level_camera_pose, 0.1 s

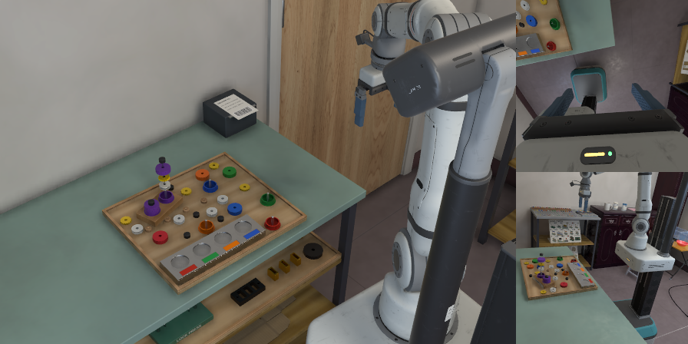R 278 846 1269, 0 100 0, 82 0 57, 110. Base. Camera 1161, 0 63 78, 100 0 0
R569711567500600500582500557110 B500500500

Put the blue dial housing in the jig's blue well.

R570711567500600500582500557110 B512500500
